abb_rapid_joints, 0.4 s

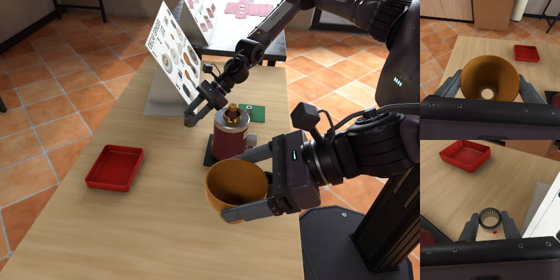R joints 95 66 -124 102 -9 -14 -84, 627 -265 51, 75 28 -61, 35 -94 0, 41. L joints 121 70 -108 117 -46 -14 -62, 604 228 284, 79 -24 -56, -29 -96 0, 94. Torso joints 660. Base. Camera 693 513 641, -12 -74 -67, -99 15 2
T_ROB_R: MoveAbsJ [95.2,65.8,-123.6,102.1,-8.6,-13.7,-84.4], vmax, fine, tool0;
T_ROB_R: g_MoveTo 40.7;
T_ROB_L: MoveAbsJ [121.5,70.4,-108.4,117.4,-46.1,-13.7,-62.2], vmax, fine, tool0;
T_ROB_L: g_MoveTo 94.4;
Set_torso [660.5];
Set_base [0.0,0.0,0.0];

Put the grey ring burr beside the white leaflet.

T_ROB_R: MoveAbsJ [91.8,64.2,-124.1,100.3,-4.5,-14.6,-85.2], vmax, fine, tool0;
T_ROB_R: g_MoveTo 31.1;
T_ROB_L: g_MoveTo 88.3;
